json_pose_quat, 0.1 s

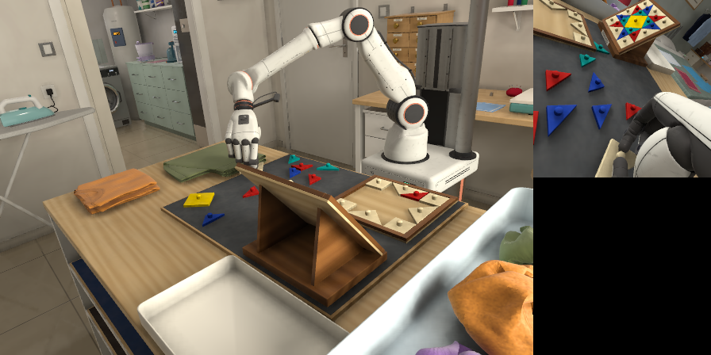R 606 -201 37, 0 0 -100, 64 77 0, 1, tips 24 48 154, 26 78 156, 9 62 98, -14 57 88, -30 57 79. Base. Camera 1250 775 510, -53 -75 -40, -79 61 -10
{"arm": {"position": [0.606, -0.201, 0.037], "rotation": [0.000, -0.341, -0.940, 0.000], "gripper": 0.001, "thumb": [0.024, 0.048, 0.154], "index": [0.026, 0.078, 0.156], "middle": [0.009, 0.062, 0.098], "ring": [-0.014, 0.057, 0.088], "little": [-0.030, 0.057, 0.079]}, "base": [0.000, 0.000, 0.000]}

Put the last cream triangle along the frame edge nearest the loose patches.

{"arm": {"position": [0.601, -0.181, 0.052], "rotation": [0.001, -0.342, -0.940, 0.000], "gripper": 0.000, "thumb": [0.025, 0.050, 0.153], "index": [0.026, 0.076, 0.155], "middle": [0.009, 0.063, 0.095], "ring": [-0.014, 0.058, 0.085], "little": [-0.030, 0.058, 0.077]}}
